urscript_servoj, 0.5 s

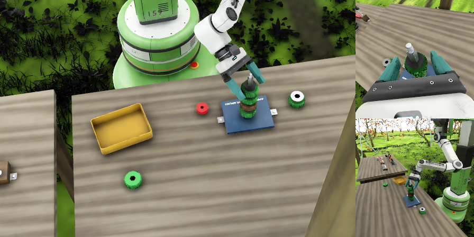R joints -95 50 103 123 -2 -74 117, 786 205 164, 69 44 -57, 53 -85 0, 80. Torso joints 538. Base. Camera 1765 -123 1522, -56 5 -83, 18 98 -6
servoj([-1.6520, 0.8786, 1.7939, 2.1502, -0.0349, -1.3002, 2.0482])
rq_move(38)
set_torso([0.538])
set_base([0.000, 0.000, 0.0000])

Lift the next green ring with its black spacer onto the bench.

servoj([-1.6513, 0.8785, 1.7937, 2.1487, -0.0352, -1.2996, 2.0481])
rq_move(122)
set_base([0.000, 0.000, 0.0004])
